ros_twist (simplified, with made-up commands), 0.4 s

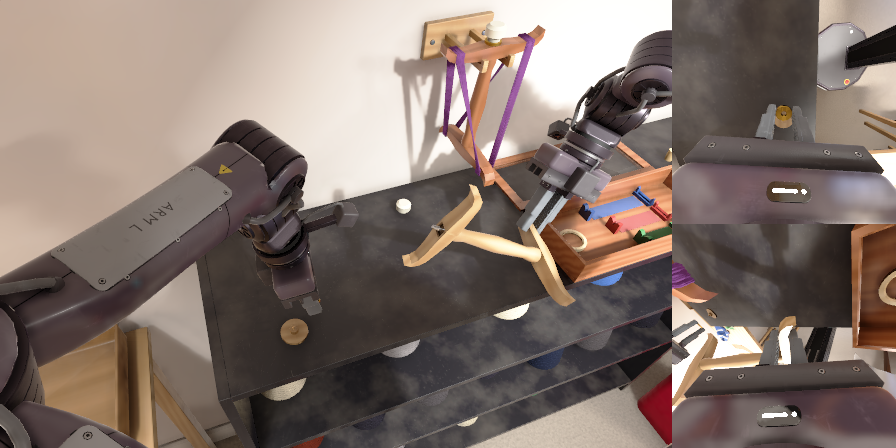R 483 -198 1126, -18 53 -83, -30 -83 -47, 14. L 486 174 1104, -4 -21 -98, -99 15 1, 23. Base. Camera 130 251 1661, 64 -21 -74, -33 -94 -2

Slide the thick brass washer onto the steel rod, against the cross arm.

right_twist: {linear: {x: 0.000, y: 0.000, z: 0.000}, angular: {x: 0.00, y: 0.00, z: 0.00}}
right_gripper: {position: 0.000}
left_twist: {linear: {x: -0.007, y: -0.141, z: 0.143}, angular: {x: -1.00, y: 0.09, z: -0.34}}
left_gripper: {position: 0.001}
cmd_vel: {linear: {x: 0.000, y: 0.000}, angular: {z: 0.000}}
